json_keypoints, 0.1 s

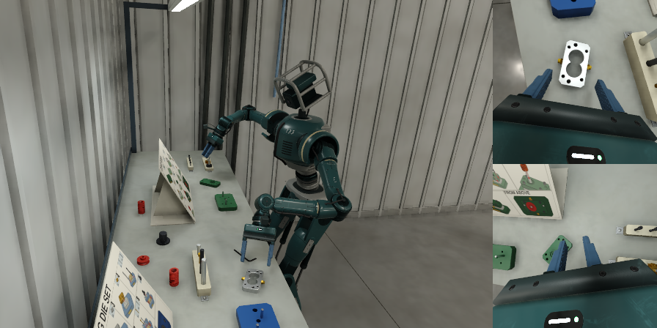R 422 -322 145, 56 8 -83, 12 -99 -1, 30. L 491 551 55, 34 52 -78, 83 -56 -1, 82. Base. Camera 968 1523 817, -37 -86 -35, -92 38 6
{"right": {"points": [355.1, -331.2, 244.7, 418.8, -297.1, 145.7, 424.9, -347.0, 145.2]}, "left": {"points": [450.7, 488.4, 149.2, 533.6, 522.9, 54.6, 448.8, 579.6, 56.0]}, "base": [0.0, 0.0, 0.000]}

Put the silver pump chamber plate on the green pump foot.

{"right": {"points": [329.7, -383.6, 244.8, 393.7, -346.2, 147.2, 402.5, -395.7, 147.0]}, "left": {"points": [450.7, 488.2, 149.3, 533.5, 522.8, 54.7, 448.7, 579.5, 56.1]}, "base": [-0.2, 0.1, 0.000]}
